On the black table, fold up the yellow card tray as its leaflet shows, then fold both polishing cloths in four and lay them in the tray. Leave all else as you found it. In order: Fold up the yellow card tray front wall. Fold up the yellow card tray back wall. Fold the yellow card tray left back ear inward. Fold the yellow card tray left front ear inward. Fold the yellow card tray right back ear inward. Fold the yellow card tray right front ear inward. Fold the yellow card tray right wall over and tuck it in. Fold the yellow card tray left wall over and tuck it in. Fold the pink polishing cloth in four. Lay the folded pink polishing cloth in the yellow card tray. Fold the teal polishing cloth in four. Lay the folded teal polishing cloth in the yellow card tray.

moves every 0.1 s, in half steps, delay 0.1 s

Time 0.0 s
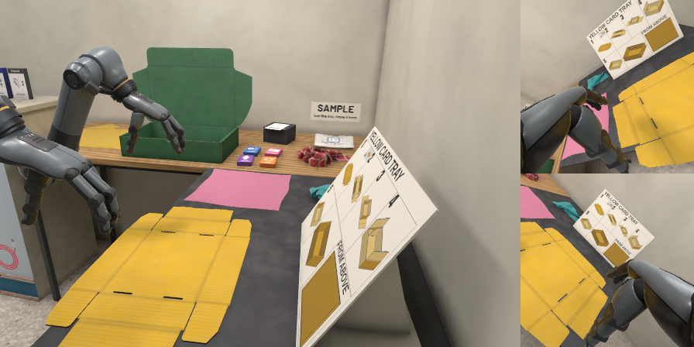C521 R433566366501600500600499507096t517487622i529606624m506607625r482607621e362590342 L438569458500600500400500493096t517513622i529394623m506393625r482393621e356586475

hold
Lm500502500
Lm500519499r501511502
Lm500544486r504542495
Li500501500m500554464r505563468
Lm500540458r503550450
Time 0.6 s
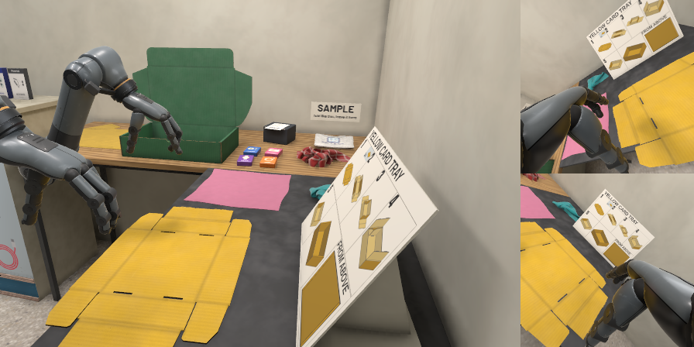C521 R433566366501600500600499507096t517487622i529606624m506607625r482607621e362590342 L438569458500600500400500493080t517513622i529395624m506439608r486439613e356586475

Lm500517470r501522458
hold
Lm500501494r500501493
Li500501501m500500496r500499495
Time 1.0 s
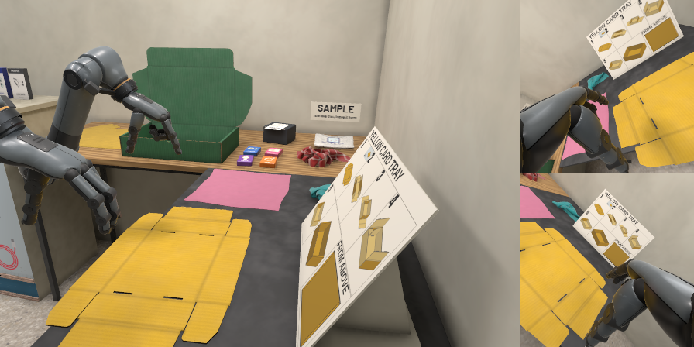C521 R433566366501600500600499507096t517487622i529606624m506607625r482607621e362590342 L438569458500600500400500493071t517513622i529395624m506456578r487461571e356586475

R505500508500492500500t500506502i499494501m500494500r501494500e507498492 L492504493500502496500t500494502i499511502m500500497r500499496
R514502525500482500500t500511502i499489501m500488500r501488500e517494478 L482510480500502489500t500489502i498516500
R520504533500474500500t500512501i499489501m500488500r501489500e524490471 L474514473499504485500t500488501i499513498
R521506536500472500500t500512500i499488500m500488500r501489500e523488468 L473518470500504483500t500489499i499510492
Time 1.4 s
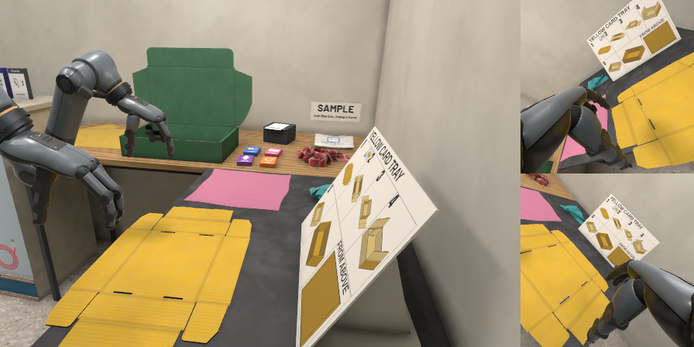C521 R435567371501600500598499519081t517498624i528595625m506596625r483596621e365589339 L435570454506600500400506495053t517503624i527411624m506456575r487460567e350588474

R522508534502472501500t500510500i499488500m500488500r501488500e522486465 L473520470500504483500t500490494i499511486
R522510534502470501500t500511500i499489500m500488500r501489500e520486465 L475522471499504485500t500488486i499511487
R520512533502470501500t500512500i499489500m500488500r501488500e516488474 L476524472497506484500t500489485i500503493
R518514530501470498500t500510500i499488500m500488500r501488500e512492490 L476524474498506482500t500493493i500499500
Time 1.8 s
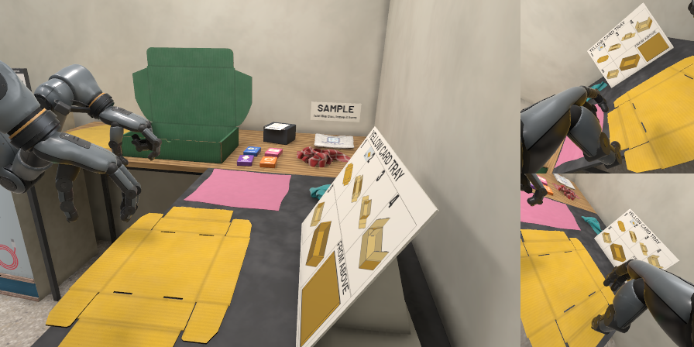C521 R440569378500600500592500540053t517511624i527581625m506581625r484582621e370586332 L430575448519598499402519498031t517487612i527423610m506456575r487460567e336592474

R518518530501470498500t500510500i499488500m500488500r501488500e508496496 L475526476500504483500t500496501i499506498m500500498r500500499
R517520528502470501500t500509500i499494500m500489500r501489500 L477528476500504483500t500499498i500502499m500501500r500500499
R515522527502470501500t500510500i499494500m500495500r500494500 L479530475498506482500t500498499i500502500m500501500
R516524525501470498500t500501499i500496499r500496500 L481530476498506482500t501491496i500506498m500500497r500500497
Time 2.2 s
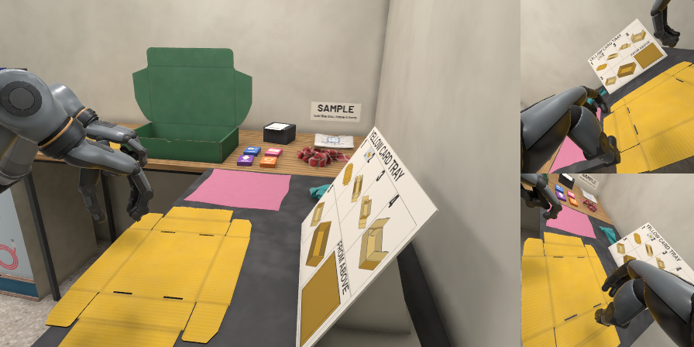C521 R444573384500600500581500559029t517523624i526570625m506568625r486568621e372585332 L426581443532595498405532502026t517483609i527425609m506457575r487460566e319592474

R515526523501470498500t501510498i499491498m500496499r500499500 L482532478498504482500t500501500i500499500m500499500r500500501
R513528522502468501500t500501500i500499500m500499500 L484532481500504483500t500502499m500500501
R512528519502470501500t500508498i500497499m500498499 L486534482500504483500m500500502
R511528517500470500500t499499501i500503501m500501500 L487534482498504482500
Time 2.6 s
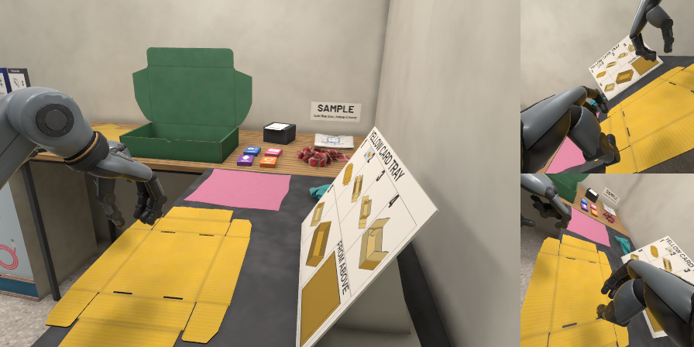C521 R447579389500600500565500576020t517528623i525564624m506566624r486567621e373584331 L423587438543590497410544504026t517483608i527425609m506456575r487460567e304590472

R509532516500470500500 L489534483498506482500
R508534514500472500500 L491534484500506483500
R508534512500472500500t500499500 L492534486500504483500
R507532509502472501500 L494534487498504482500
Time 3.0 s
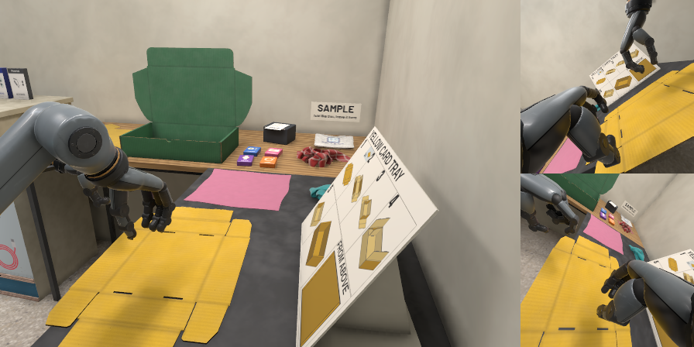C521 R449586392500600499547501588023t517527624i525566625m506567624r486567621e375583330 L421594435554584495417555507026t517483608i527424609m506456575r487460567e293587467

R505534508502474501500 L496534488498504482500
R504534508501474498500 L495534490499504485500
R502534505500474500500 L497532490500504489500
R501534503500476500500 L499532491500502494500
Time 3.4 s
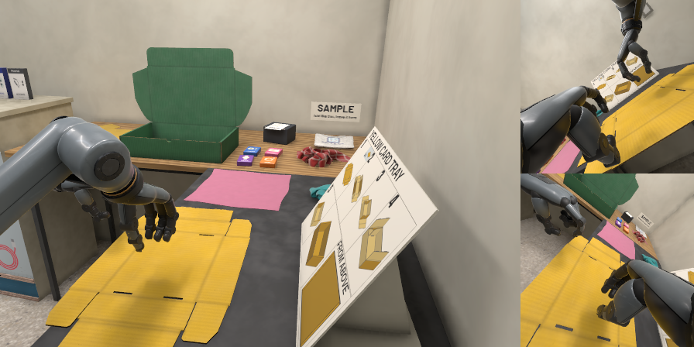C521 R450593394500600500528500596023t517527623i525566625m506567624r486567621e376582330 L420601432563577492423563510026t517483608i527424609m506456575r487460567e286585458

R501532503500478500500 L500532494
R502532501500478500500 L500532494
R500534500500484500500 L500532494
R500540500 L502530494
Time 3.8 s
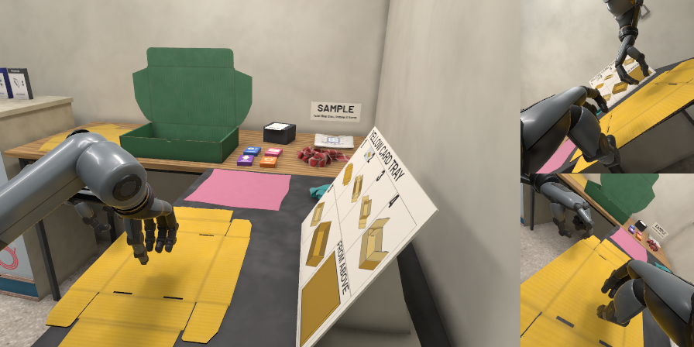C521 R450600394500600500513500599023t517527623i525566625m506567624r486567621e377581329 L420608430564577492424564510026t517483608i527424609m506456575r487460567e285584451

R498544499 L500530496
R498546499 L499528497
R500534500 L499520497
R500516500
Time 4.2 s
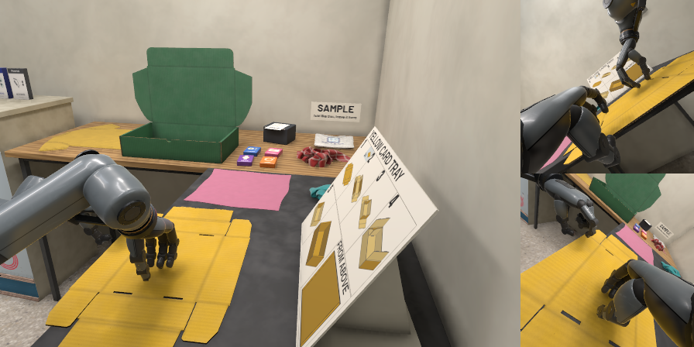C521 R450609394500600500513500599023t517527623i525566625m506567624r486567621e375582329 L420613429564577492424564510026t517483608i527424609m506456575r487460567e285584446

hold
hold
R500500500
R500510500
R500518500
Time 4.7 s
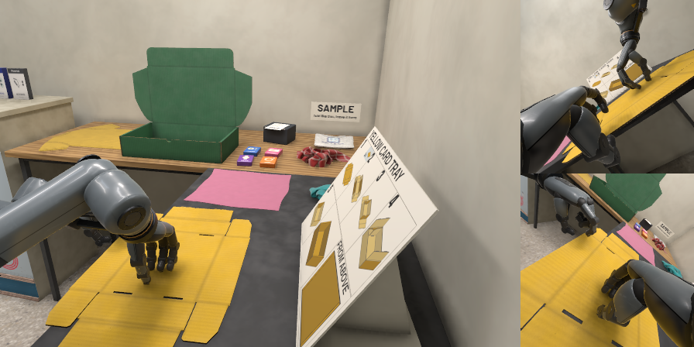C521 R450610394500600500513500599023t517527623i525566625m506567624r486567621e375583329 L420614429564577492424564510026t517483608i527424609m506456575r487460567e285584446

R500516500
R501514498
R501516498
R501518498
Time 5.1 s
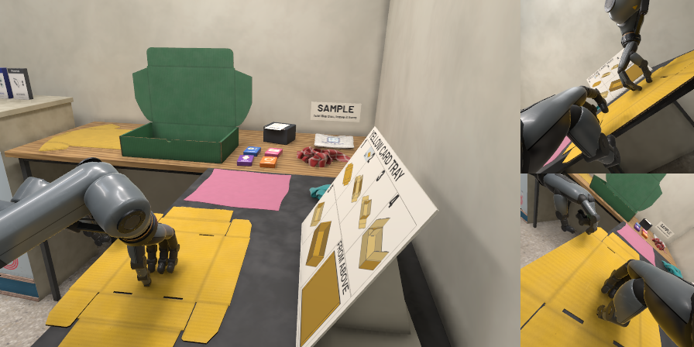C521 R450611395501600500513500599023t517527623i525566624m506567624r486567621e375583329 L420613429564577492424564510026t517483608i527424609m506456575r487460567e285584446

Ri500501500
R499520497
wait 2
R501516498i500501501 L511514500
R501512498 L520526499
Rt501503500i500500501 L527522497
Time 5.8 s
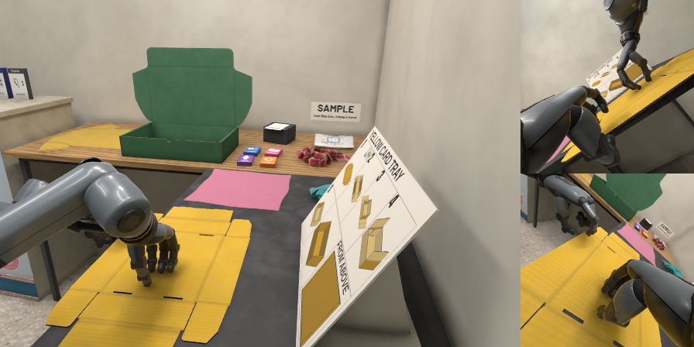C521 R450611395500600500513500599023t517527623i525566624m506567624r486567621e375583329 L421615429564577492424564510026t517483608i527424609m506456575r487460567e285585446

Rt501507499i500498499m500498500 L531512497
R499512497i500498499 L533504497
Rt500505499 L530498499
Rt500502500i500500501 L520488499
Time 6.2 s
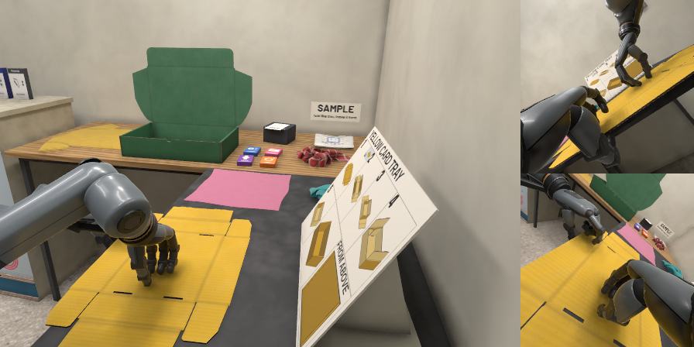C521 R450611394500600499513500599018t517529623i525564624m506565624r486567621e375583329 L428617428564577492424564510026t517483608i527424609m506456575r487460567e293588445

Rt500501500m500501500 L509480499
Rt500500501i500502500 L503476499
L503476499
L504474500
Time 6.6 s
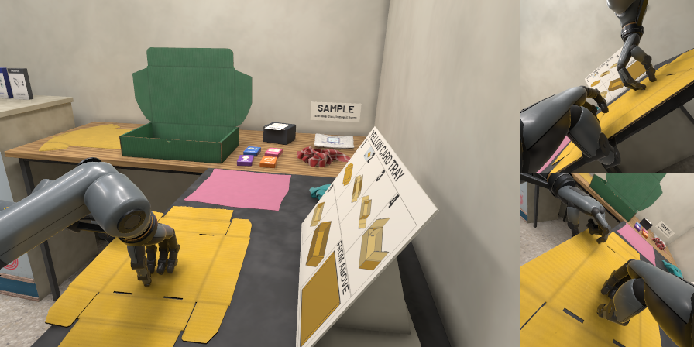C521 R450611394500600500513500599019t517529624i525563624m506565624r486567621e375583329 L429613428564577492424564510027t517484608i527424609m506456575r487460567e294589449

Rt500499500 L507474498t500499499e507504528
Ri500503501 L510474497500500504500e517508545
L511476498501500509500e528510557
L516476497500500511500t500498498e536510558
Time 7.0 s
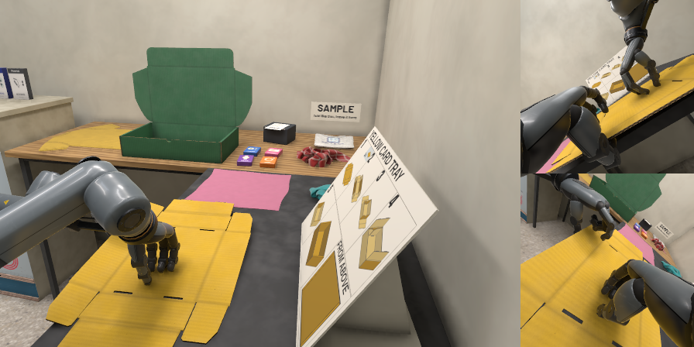C521 R450610395501600500513499599019t517528624i525562623m506564623r486567621e375583329 L430608429562578493422562510028t517485609i527424609m506456575r487460567e297590457

L518478496500500511500t500497498e540508552
Rt500499500i500505502m500503502 L519478494502500511500
Ri500505502 L521480495501500513500t501497498
Ri500506502 L521482495501500513500
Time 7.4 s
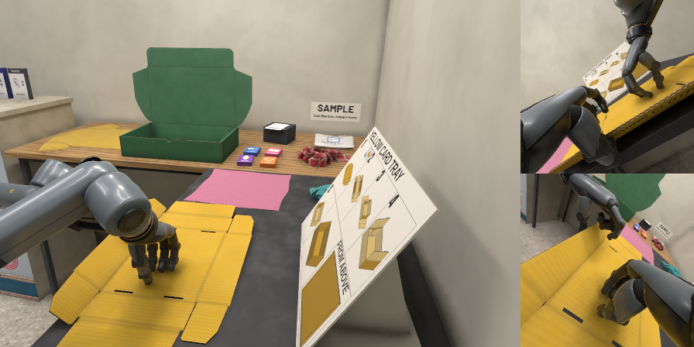C521 R450610395501600500513499599019t517528624i525563624m506565624r486567621e375583329 L434605428555583493417555510028t516485608i527424609m506456575r487460567e305592465

Rt500498500i501507502m500503501 L524484494501500513500
Rm500503501 L526486495501500513500t501497498
R496514499i501507502m500503501 L526490495501500513500t501497498
Rm500501500 L526496495501500513500t501498498
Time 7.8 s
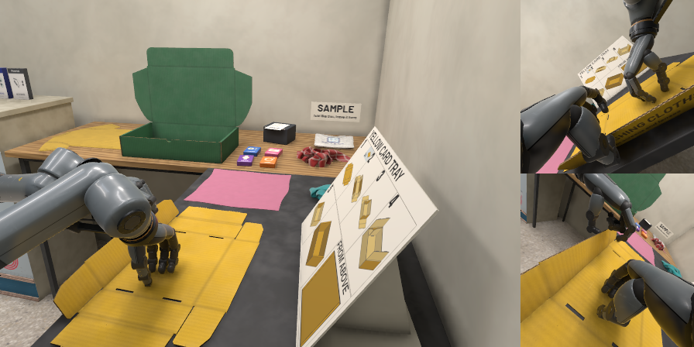C521 R450611394501600500513500599023t517527623i525567625m506567625r486567621e375583329 L438603427547588494413548511026t517483607i527424609m506456575r487460567e315593469

L527498495501500513500
L529500496501500513500
Rm500499500 L529502496501500513500
L527506495501500513500t501500500
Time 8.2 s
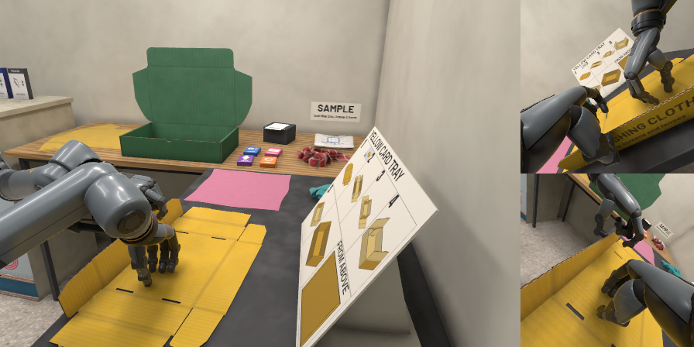C521 R450611394501600500513500599024t517526624i525567625m506568625r486567621e375583329 L443603427539592495409540512025t517481606i527424609m506456575r487460567e325594469

L525510497502500511500t501501500
L518508498502500507500
Lt500501500
Ri500504500 Lt500501500
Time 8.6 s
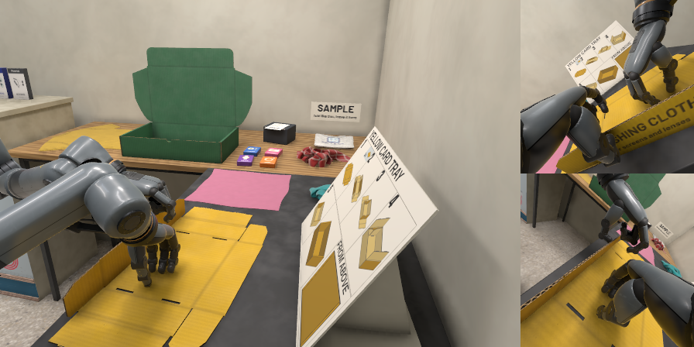C521 R450611394501600500513500599024t517526623i525567625m506567625r486567621e375583329 L446603426534594496407535512026t518482607i527424609m506456575r487460567e331594469

Rt500501500
Lt500501500
hold
Ri500502501
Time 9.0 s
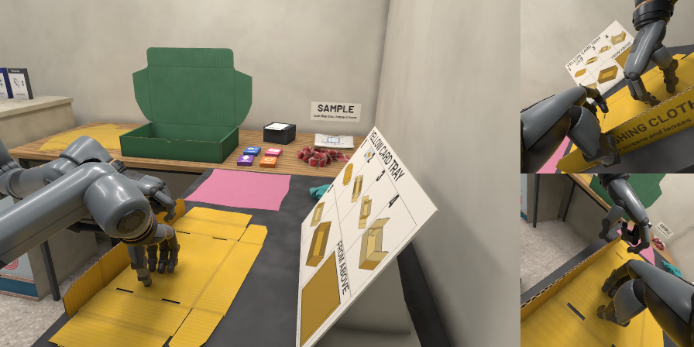C521 R450611394501600500513500599024t516527623i525568625m506567625r486567621e375583329 L446603426534594496407535512027t518484607i527424609m506456575r487460567e331594469

Rm500499500
R498516499t501501501i500501501 L504504500
R498522499 L504502500
R498524499 L504500500t500499500
Ri500501500
Rt502501500 L509502499499502502500
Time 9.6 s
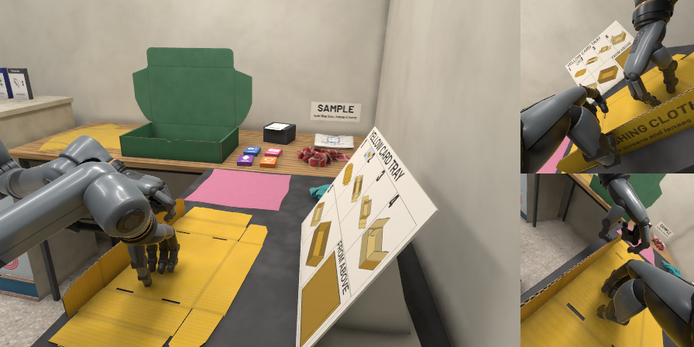C521 R450611395501600500513500599023t516527624i525567625m506566625r486567621e375583329 L446603426535594496407535512028t517484608i527424609m506456575r487460567e331594469

Rt502501499 L512502496499504502500
Rm500501500 L517502496500504500500t500498499
L521502495500506500500
R499524497 L522502493500506500500
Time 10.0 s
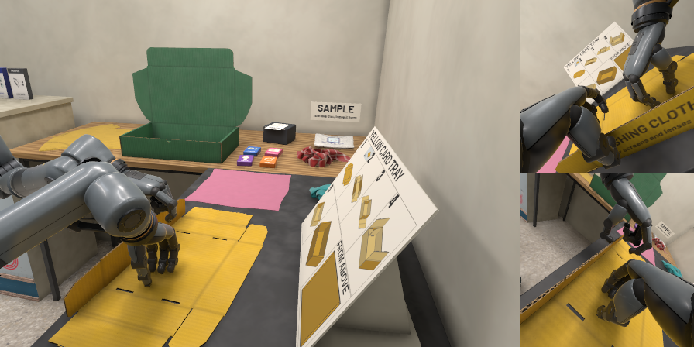C521 R450611395501600500513500599024t516526624i525567625m506566625r486567621e375583329 L448603425534594495407534515028t517484608i527424609m506456575r487460567e334593470

Rt502503500i500501500 L522504493500506500500t500497499
L521506495499506502500
L521506495499504502500t501497499
Ri500500501 L518508496500504500500
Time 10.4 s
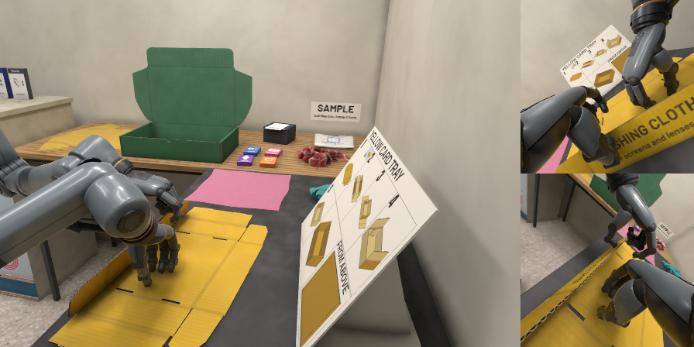C521 R450611395501600500513500599024t516526623i525567624m506567625r486567621e375583329 L451603424533594493408534519027t517484608i527424609m506456575r487460567e337592471

L517508496500504500500
Rt503504500 L514508497500504500500
hold
hold
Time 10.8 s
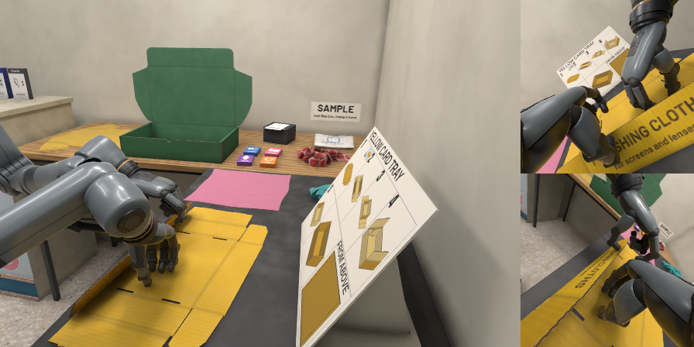C521 R450611395501600500513500599024t516526624i525567625m506567625r486567621e375583329 L453603423534594492409535522026t517483607i527424609m506456575r487460567e339592471

L504504501
L497502503
Rt503505499 L485500505
L478500507
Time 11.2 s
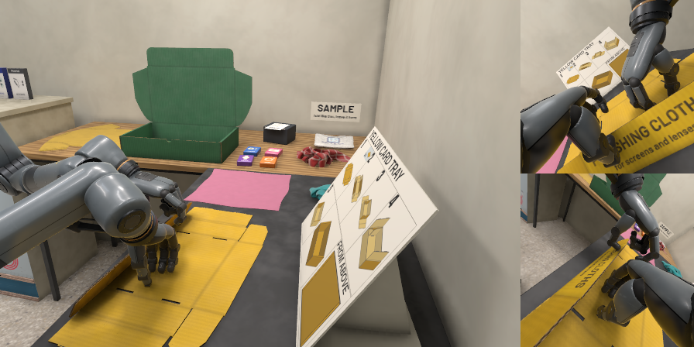C521 R450611395501600500513500599024t516526624i525567625m506567625r486567621e375583329 L452603424534594492409535522026t517483607i527424609m506456575r487460567e337592472

Ri500499500 L478502509
R499524497499500502500 L478504509
L478506509t501500500
L480508507e481498512
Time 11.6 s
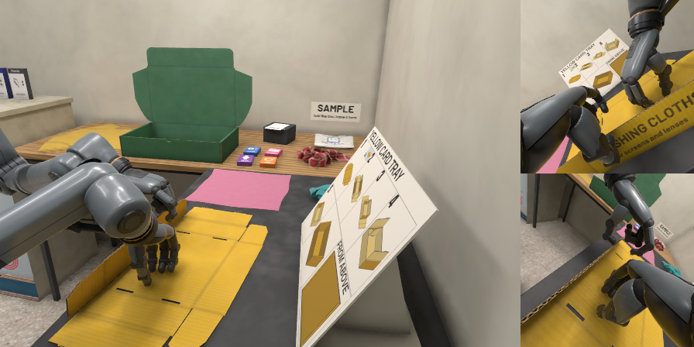C521 R450611395501600501512499599022t518528623i525566625m506567625r486567621e375583329 L446602425534594492409535522026t517482607i527424609m506456575r487460567e332592473

Rt501503500 L487506506
L495506502t500500501
hold
hold
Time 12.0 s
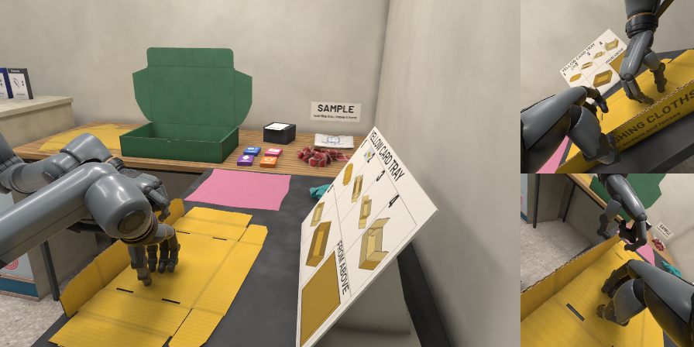C521 R450611395501600501512499599022t518528623i525566625m506567625r486567621e375583329 L443603426534594492409535522026t518483607i527424609m506456575r487460567e330592475

Lt499500500
Rt500502500
Lt499501500
L506504500
L508504501
Ri500500499
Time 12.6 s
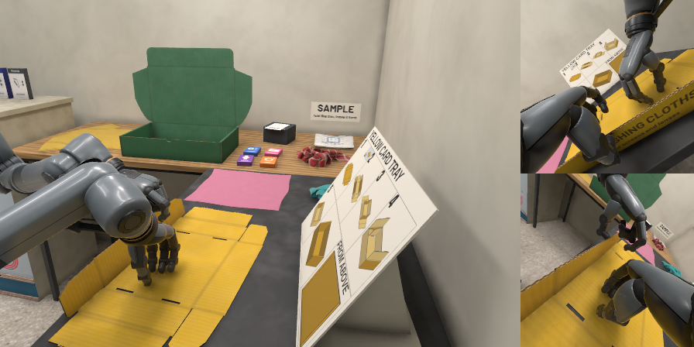C521 R450611395501600500513500599022t518528624i525566625m506567625r486567621e375583329 L444603426534594492409535522027t517484608i527424609m506456575r487460567e330592475

hold
Rt499501500 Lt500499500
hold
Ri500500501m500499500 L499506502
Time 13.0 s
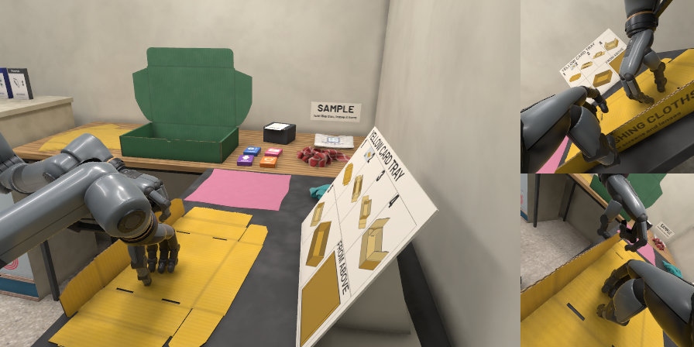C521 R450611395501600500513500599022t517528623i525566624m506567624r486567621e375583329 L444603426534594492409535522027t517484608i527424609m506456575r487460567e330592475

R499524497t499500500 L492510504
L485516505
Rt499500500 L483518506t501500499
L485518505
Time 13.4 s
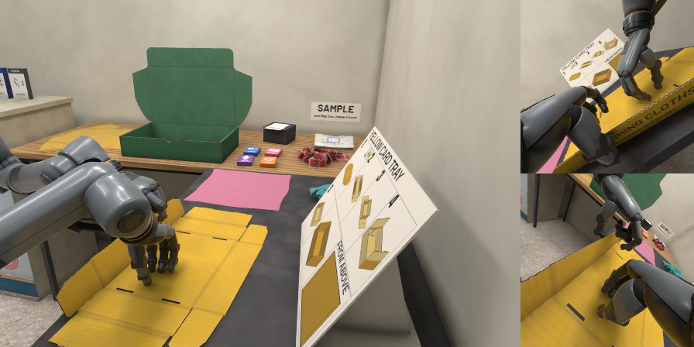C521 R450611395501600500513500599021t517528623i525566625m506566624r486567621e375583329 L440605427534594492409535522026t517483608i527424609m506456575r487460567e326592475

Rt499500500
Ri500501500 Lt500500501
Rt499499500 L504502501
Lt499500500
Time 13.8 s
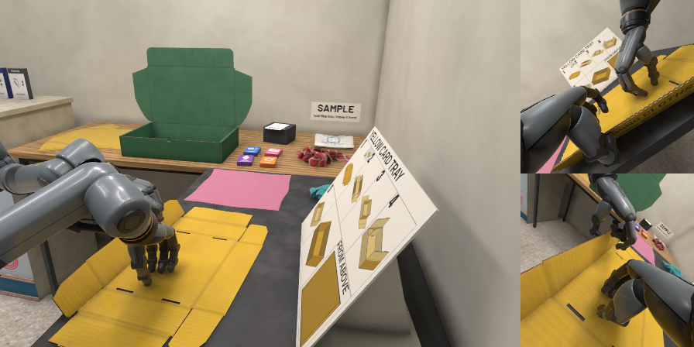C521 R450611395501600500513500599022t517528623i525566624m506566624r486567621e375583329 L439606428534594492409535522026t518483608i527424609m506456575r487460567e324592476

R499518497t499499501i500501501
R499504497m500501500e494504504
R503494497499504502500i500502501 L503502499
R510490495500512500500
R517492496501518498500
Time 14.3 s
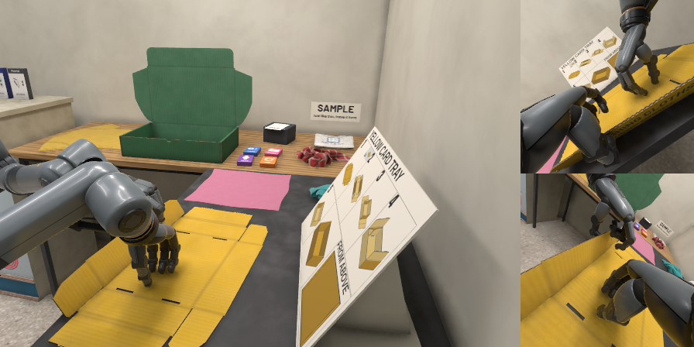C521 R451610394500600500517500599024t516527624i525567625m506567624r486567621e375583330 L440607428533594492409534522026t517483607i527424609m506456575r487460567e324592476

R517498494500520500500i500499499
R517504496500518500500
R510512497500510500500
R503520499
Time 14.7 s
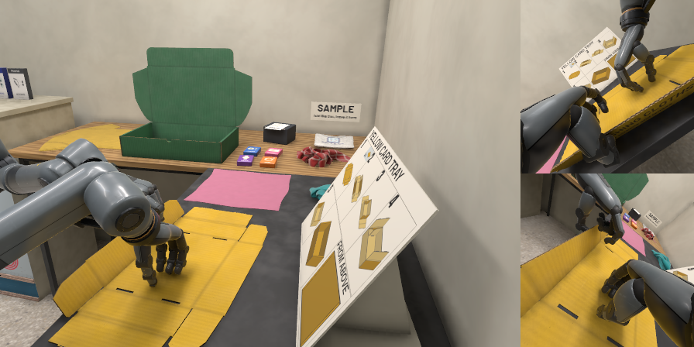C521 R454611393500600500528500596023t516527624i525566624m506567624r486567621e374583331 L440606428533594492409534522026t517483607i527424609m506456575r487460567e324592476

R498520499
R498524499t500501499
R501526498
hold
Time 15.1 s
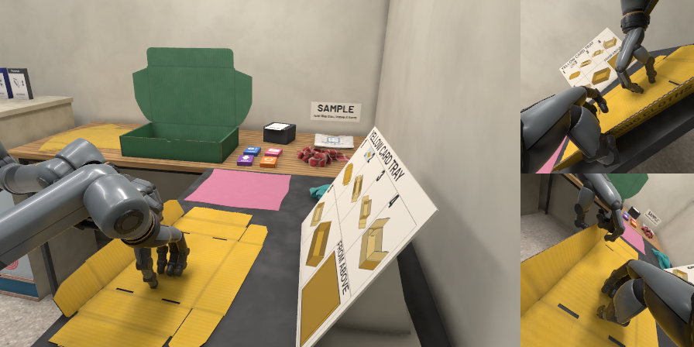C521 R454611393500600500528500596024t516526623i525566624m506567624r486567621e374583331 L439606427534594492409535522026t517483607i527424609m506456575r487460567e324592476

Rt501501500
Ri500501501m500500501
Rt502502501 L508500501
L520496499501502503500
L530494499500502504500
Rt502502500 L536492496500502504500
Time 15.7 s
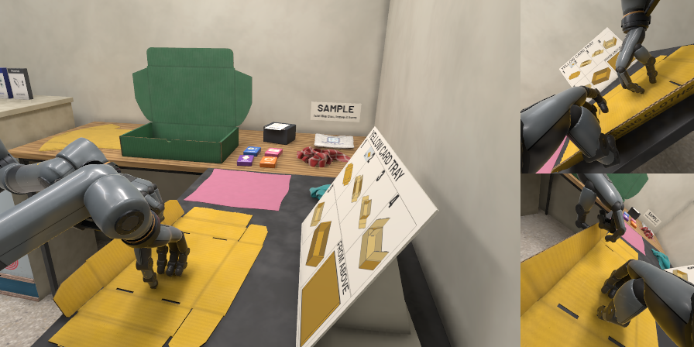C521 R454611393501600500528500596023t516526624i525566625m506566625r486567621e374583331 L441605427533594493409534522027t517483607i527424609m506456575r487460567e328592476

Rt502502500 L535490492
L536492490501502503500
Ri500502501 L538496489500502504500
Rt503503500 L538502489500502504500
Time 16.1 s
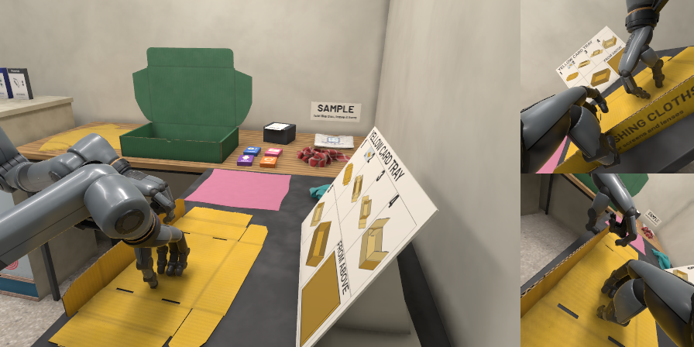C521 R454611393501600500528500596023t516526624i525566625m506566625r486567621e374583331 L447603426531595493408531524027t517484608i527424609m506456575r487460567e337591475

L538506491501502503500t501499500
L535512492501502503500
Ri500503500 L531514492500502504500
L529518492t500498499
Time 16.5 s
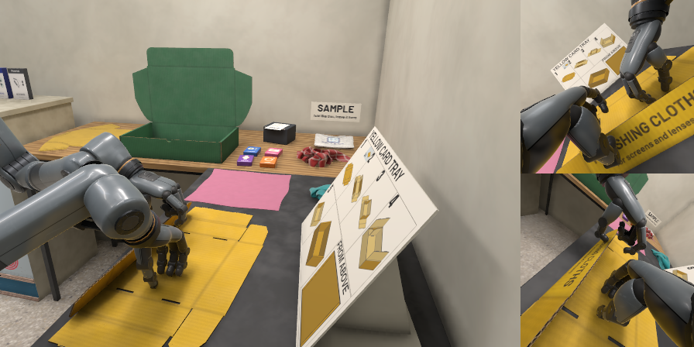C521 R454611393501600500528500596023t516526624i525566625m506566625r486567621e374583331 L454604424528596493408529525028t518484608i527424609m506456575r487460567e343590474

Rt503503499 L526520493499502502500
L524520494499502502500
L519522494501502503500
Rm500501500 L518524496
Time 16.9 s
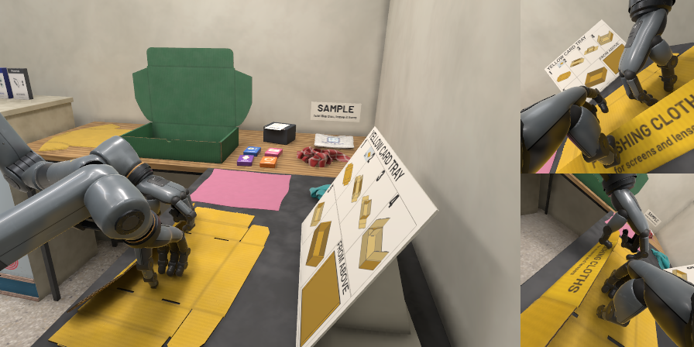C521 R455611393501600500528500596023t517527623i525567624m506566625r486567621e374583331 L458607423526596492408527526027t517484607i527424609m506456575r487460567e347590473

Rt502504500 L517526496
L514528497499500502500
L514528497
hold
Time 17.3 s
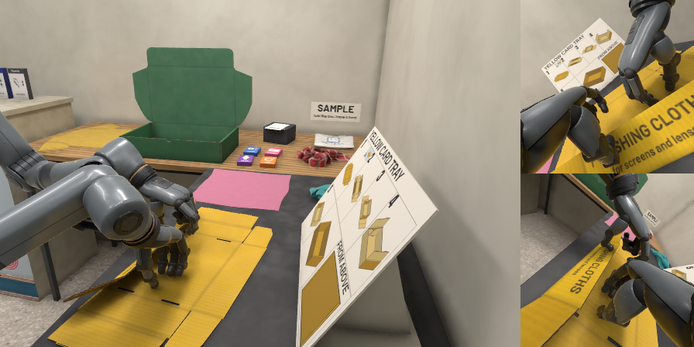C521 R455611393501600500528500596023t516527623i525567624m506567625r486567621e374583331 L459608422525596492407526527026t517483607i527424609m506456575r487460567e348589472

hold
Rt504503500 L501508503t501500501
Ri500501501m500499500 L493492508
L485486511
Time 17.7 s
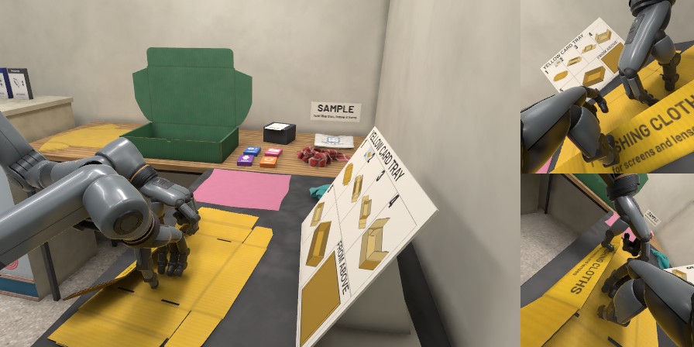C521 R455611393501600500528500596023t516527623i525567624m506567625r486567621e374583331 L459607422525597492407526527026t517482607i527424609m506456575r487460567e348589473

Rt504503500 L479486511t501500501
L474490512t501500501
L475492510
R498526499 L472498513
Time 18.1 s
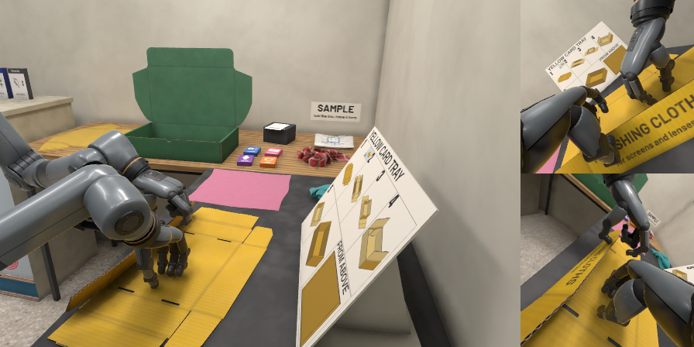C521 R455611393501600500528500596023t516527624i525566625m506566625r486567621e374583331 L453603424525596492407526527026t518483608i527424609m506456575r487460567e343590475

Rt505504500 L472502513
L472506513
L475510510t499500500
L478512509t499500499
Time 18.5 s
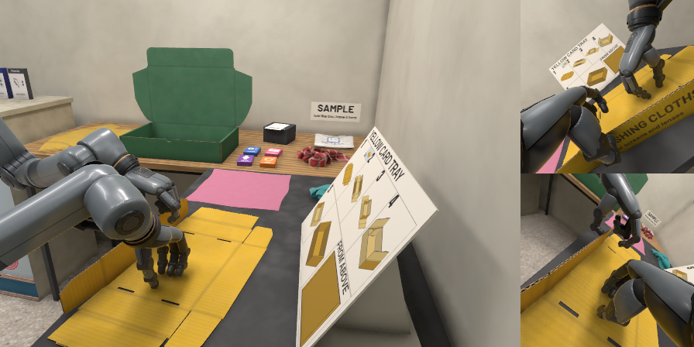C521 R455611393501600500528500596023t516527624i525566625m506566625r486567621e374583331 L447603427525596492407527527026t518483608i527424609m506456575r487460567e336590478

L480512507
Ri500502500 L490510505
hold
hold
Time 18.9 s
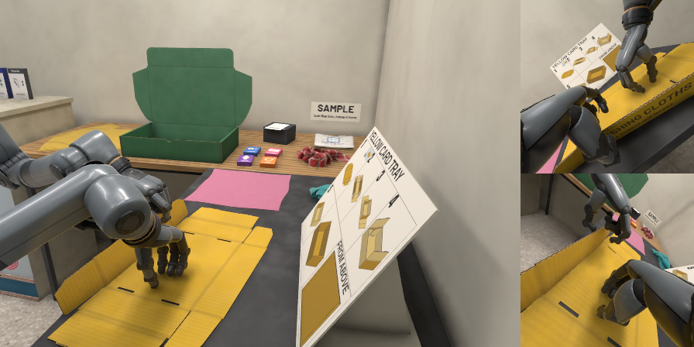C521 R455611393501600500528500596023t516527624i525567625m506566625r486567621e374583331 L443605428525596493407527527026t517483608i527424609m506456575r487460567e333591478

Rt505504499
L504498501
L500474504
Rm500501500 L504448508501502503500
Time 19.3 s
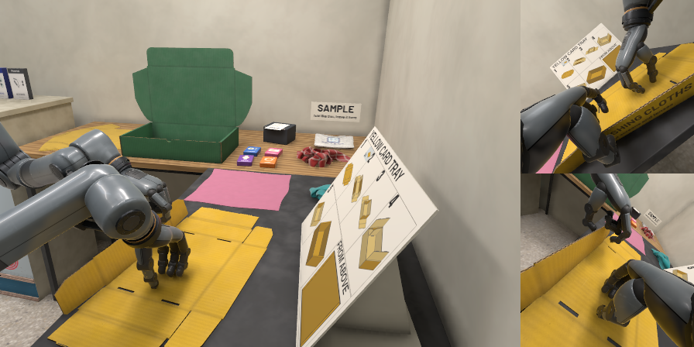C521 R455611393501600500528500596023t517527623i525567624m506566624r486567621e374583331 L443603429525596492407526527026t517483608i527424609m506456575r487460567e333590479

Ri500501501 L526440504504506508500
L554448499506508513500
L573468493504508517500
R496522499 L579488489503504516500
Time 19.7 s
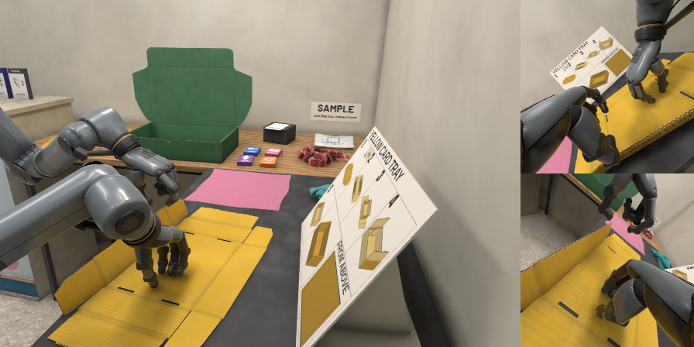C521 R455611393501600500528500596023t518527623i525566625m506567624r486567621e374583331 L451592428517598494407518532026t517483608i527424609m506456575r487460567e350586480

R496510499t503504500 L581502483503502514500
R496496499499502502500t502503500 L581510479504500512500
R491492501500506500500t499500500 L580514475504500512500
R487490506500510500500t497497500 L577516471505500510500
